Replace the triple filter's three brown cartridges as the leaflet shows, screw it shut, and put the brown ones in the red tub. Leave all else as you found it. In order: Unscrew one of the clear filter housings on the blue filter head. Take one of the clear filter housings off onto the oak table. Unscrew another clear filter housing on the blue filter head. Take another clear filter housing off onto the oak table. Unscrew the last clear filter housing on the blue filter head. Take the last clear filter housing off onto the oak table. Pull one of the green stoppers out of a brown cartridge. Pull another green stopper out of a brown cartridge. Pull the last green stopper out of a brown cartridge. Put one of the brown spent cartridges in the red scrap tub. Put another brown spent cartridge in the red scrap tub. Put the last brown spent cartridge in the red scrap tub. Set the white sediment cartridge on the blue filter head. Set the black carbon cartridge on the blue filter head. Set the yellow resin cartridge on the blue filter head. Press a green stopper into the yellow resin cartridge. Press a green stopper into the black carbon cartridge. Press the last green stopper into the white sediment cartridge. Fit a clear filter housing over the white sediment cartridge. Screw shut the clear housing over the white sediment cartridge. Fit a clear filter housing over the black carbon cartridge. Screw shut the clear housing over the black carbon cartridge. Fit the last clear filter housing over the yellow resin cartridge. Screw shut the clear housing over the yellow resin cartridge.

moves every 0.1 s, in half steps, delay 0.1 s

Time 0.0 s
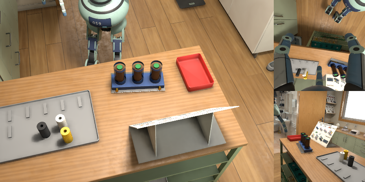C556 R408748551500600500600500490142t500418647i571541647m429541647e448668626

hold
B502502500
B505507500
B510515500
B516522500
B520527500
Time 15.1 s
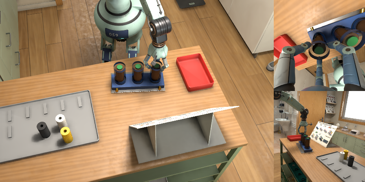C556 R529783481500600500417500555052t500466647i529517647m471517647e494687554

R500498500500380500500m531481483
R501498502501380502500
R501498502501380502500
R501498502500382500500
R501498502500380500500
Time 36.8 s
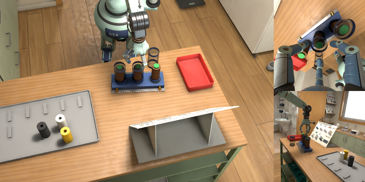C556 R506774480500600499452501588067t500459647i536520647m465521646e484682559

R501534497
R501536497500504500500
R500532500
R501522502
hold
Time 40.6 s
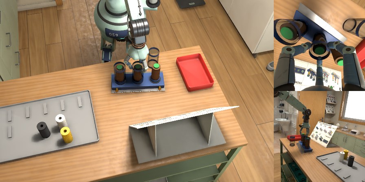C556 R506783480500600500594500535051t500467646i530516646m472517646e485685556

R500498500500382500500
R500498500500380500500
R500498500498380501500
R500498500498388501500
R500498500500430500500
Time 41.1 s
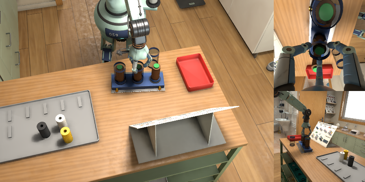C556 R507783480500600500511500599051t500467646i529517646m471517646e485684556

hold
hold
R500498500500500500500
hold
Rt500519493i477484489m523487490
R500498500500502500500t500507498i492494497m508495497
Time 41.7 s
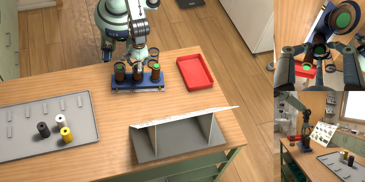C556 R507783480500600500490500599051t500467646i529517646m471517646e485685556

R500498500500504500500t500499500i501500500m499500500
R500498500500512500500t500497500i502502500m497502500
R500500500500526500500t500495500i504502500m496502500
R500500500499564498500t500495500i504503500m495502500
R500500500499600498500i503502500
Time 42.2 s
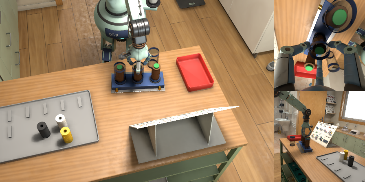C556 R507783480500600500516500599061t500462646i534519647m467519646e485684556

R498500501500614500500i501501500m498501500
R500500500500618500500
R500500500500618500500
R500500500500618500500
R500500500500620500500
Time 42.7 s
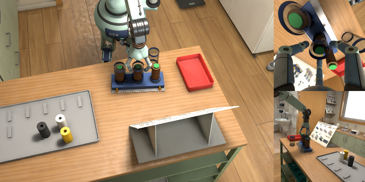C556 R506783480500600500595500531064t500460646i535520647m465520646e485684556

R500500500500618500500
R500500500500618500500
R500500500499620498500
R500500500499620498500
R500500500500618500500
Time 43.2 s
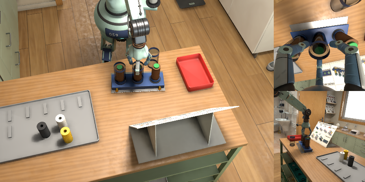C556 R506783480500600500570500428064t500460646i535520647m465520646e485684556

R500500500500620500500
R500500500499618498500
R500500500499620498500
R500500500500620500500
R500500500500620500500
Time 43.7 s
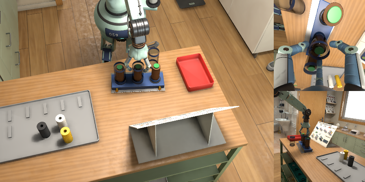C556 R506783480500600500465500406064t500460646i535520647m465520646e485684556

R500500500499618498500
R500500500499620498500
R500500500500620500500
R500500500500620500500
R500500500500622500500
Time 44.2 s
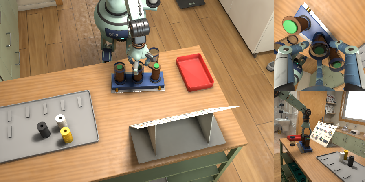C556 R507783480500600500401500490064t500460646i535520647m465520646e485684556

R500500500500620500500
R500500500500618500500
R500500500498618501500
R500500500498610501500
R500500500500568500500
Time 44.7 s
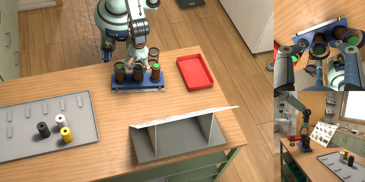C556 R506783480500600500445500584064t500460646i535520647m465520646e485684556

R500500500500524500500
R500500500500504500500
hold
Rt500506500i495497500m505497500
R500500500500498500500t500512500i489494500m510494500
R500500500500496500500t500512500
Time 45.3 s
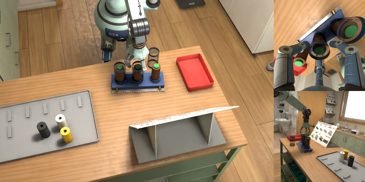C556 R506783480500600500455500589060t500462647i533519647m467519646e485684556

R500500500500488500500t500505500
R500500500500474500500t500509497i489493496m511493496
R501500502500436500500t500518493i477486489m523487490
R501500502500400500500t500526488i469481482m532482483
R500500500500384500500m531483484
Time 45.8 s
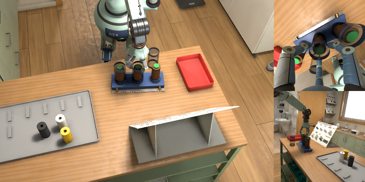C556 R506783480500600500426500568052t500466647i529517647m470516647e485684556

R500498500500382500500t500525489
R501498502501380502500i471480484m531484484
R501498502501380502500
R500498500500380500500
R500498500500380500500
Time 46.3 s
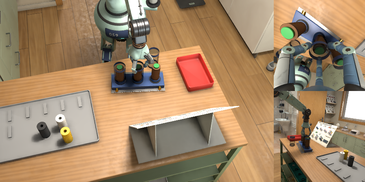C556 R507783480500600500406500465051t500467646i528518647m471517646e485684556

R500498500500380500500
R500498500502382499500
R500498500501382502500
R500498500500382500500
R500498500500382500500
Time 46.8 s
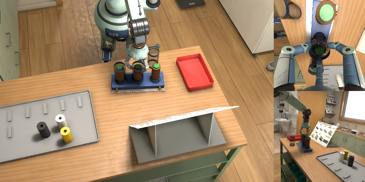C556 R507783480500600500491500400051t500467646i528517647m471517646e485684556

R499498498501380502500
R502498499501380502500
R502498499500382500500i471479483m531485484
R500498500500380500500
R500498500501382502500
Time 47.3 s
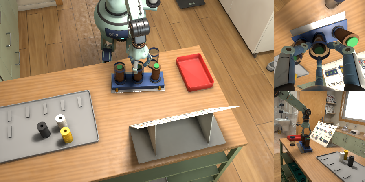C556 R506783480500600500586500449051t500467646i529517647m471516646e485684556

R502498499501382502500
R502498499500382500500
R500498500500380500500
R500498500500382500500
R501498502498382501500
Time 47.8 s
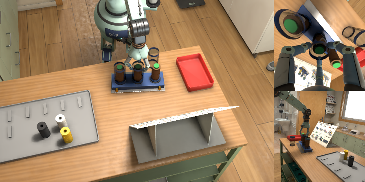C556 R506783480500600500584500554051t500467646i529516647m472517646e485685556

R501498502498380501500
R500498500500380500500
R500498500500390500500
R500498500500430500500
R500498500500476500500
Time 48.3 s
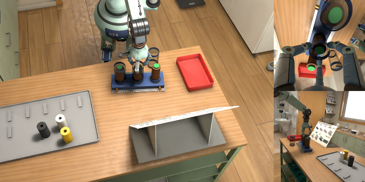C556 R507783480500600500495500600051t500467646i529516647m472517646e485684556

hold
hold
Rt500513496i484489494m516491494
R500498500500504500500t500501500i499500500m500499500
R500498500500512500500t500498500i502501500m498501500
R500498500499526498500t500496500i503502500m497502500
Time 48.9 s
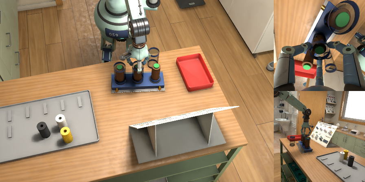C556 R507783480500600500492500600053t500465646i531517647m471518646e485684556

R500500500499564498500t500496500i503502500m496502500
R500500500500600500500m497501500
R500500500500614500500i502502500
R500500500500618500500t500499500
R500500500500618500500t500499500m499500500
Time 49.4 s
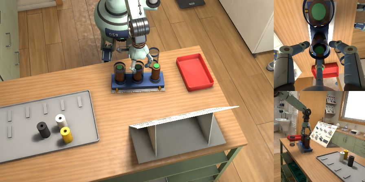C556 R507782480500600500565500576062t500461646i534519647m467520646e485684556

R500500500500618500500
R500500500500620500500m499500500
R500500500500620500500
R500500500499618498500
R500500500499620498500
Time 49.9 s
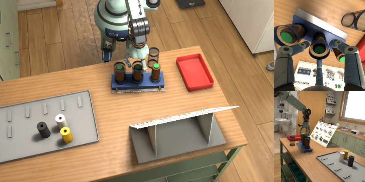C556 R507782480500600500597500476063t500460646i535520647m466520646e485684556

R500500500500620500500
R500500500500618500500
R500500500500620500500
R500500500499620498500
R500500500499620498500
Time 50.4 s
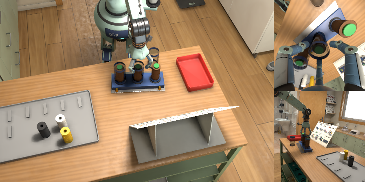C556 R507782480500600500521500402063t500460646i535520647m466520646e485684556

R500500500500620500500
R500500500500618500500
R500500500500618500500
R500500500499618498500
R500500500499620498500
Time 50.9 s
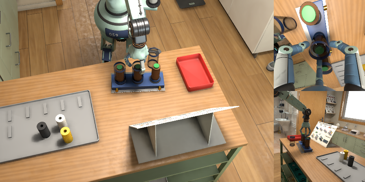C556 R507782480500600500421500438063t500460646i535520647m466520646e485684556

R500500500500620500500
R500500500500620500500
R500500500500620500500
R500500500500618500500
R500500500500618500500
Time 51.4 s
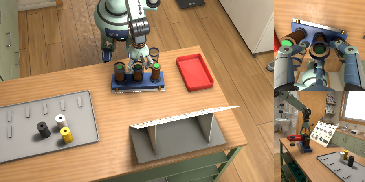C556 R507782480500600500410500544063t500460646i535520647m466520646e485684556

R500500500500612500500
R500500500500570500500
R500500500500524500500
hold
hold
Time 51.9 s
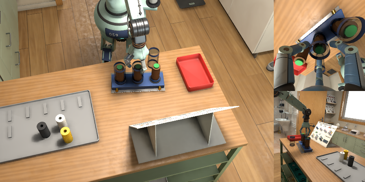C556 R507783480500600500455500590063t500460646i535520647m466520646e485684556

hold
hold
hold
R500502500
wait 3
R500500500500498500500t500512500i489494500m510494500
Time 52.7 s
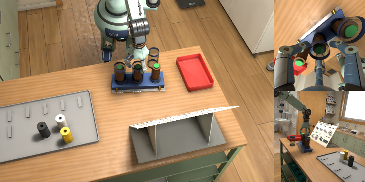C556 R507783480500600500455500589063t500460646i535520647m466520646e485684556

R500500500500496500500
R500500500500488500500t500512500i489494500m510494500
R500500500500474500500t500504498i493496497m506497498
R500500500500438500500t500514494i482488491m518490492
R500502500501400502500t500523490i471481484m529484485
